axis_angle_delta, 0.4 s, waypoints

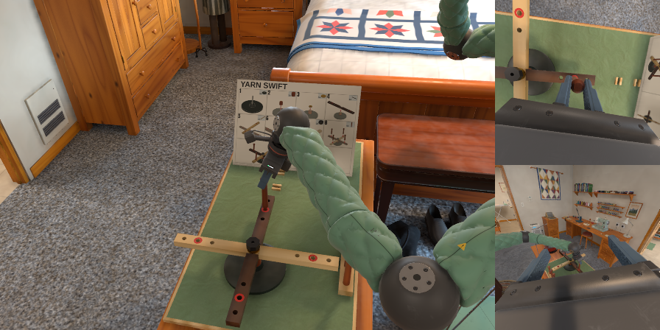R 594 -43 668, 37 93 -7, 90 -33 28, 110. L 808 373 196, 35 9 -93, 18 -98 -3, 23. Camera 365 1142 964, 42 -66 -62, -86 -50 -6

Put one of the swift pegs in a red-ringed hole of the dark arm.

right position: 0.1 0.0 0.0; rotation: 0.98 -0.09 0.17 0.1
left position: 0.2 -0.3 -0.8; rotation: 0.96 0.26 0.01 2.5; gripper: 1.0
